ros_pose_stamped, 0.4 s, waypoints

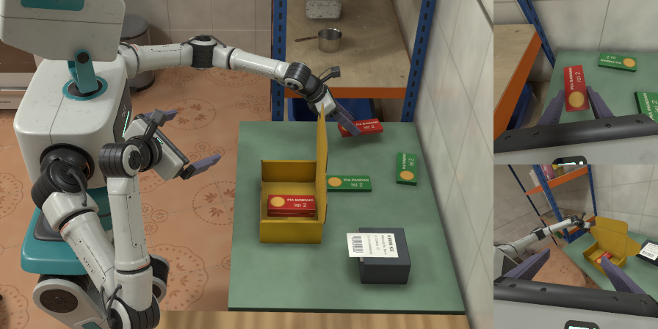R 321 -128 1210, 42 80 -43, 70 -59 -41, 128. L 741 314 903, 66 11 -75, 19 -98 3, 55. Base. Camera 466 -1223 2083, -2 76 -66, 100 1 -1
right_pose: {position: {x: 0.3214, y: -0.1281, z: 1.2104}, orientation: {x: -0.807, y: -0.256, z: -0.378, w: 0.375}}
right_gripper: {position: 0.1280}
left_pose: {position: {x: 0.7415, y: 0.3140, z: 0.9027}, orientation: {x: -0.929, y: -0.095, z: -0.356, w: 0.021}}
left_gripper: {position: 0.0547}
base: {forward: 0.0000, left: 0.0000, turn_left: 0.000}

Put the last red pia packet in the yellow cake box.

right_pose: {position: {x: 0.3240, y: -0.1291, z: 1.2089}, orientation: {x: -0.808, y: -0.260, z: -0.375, w: 0.373}}
left_pose: {position: {x: 0.6398, y: 0.2781, z: 0.9211}, orientation: {x: -0.938, y: -0.064, z: -0.341, w: -0.026}}
left_gripper: {position: 0.0529}
base: {forward: 0.0002, left: 0.0001, turn_left: 0.000}
